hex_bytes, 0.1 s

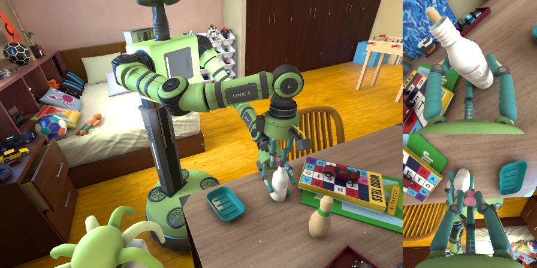R 181 394 466, 0 100 -1, -69 0 -73, 25. L 215 509 462, 8 28 -96, -100 0 -9, 68. Camera 557, -5 53 85, 100 9 0

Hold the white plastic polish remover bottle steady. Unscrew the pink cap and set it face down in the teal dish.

7868A4883800800800E978078017FB800800800407
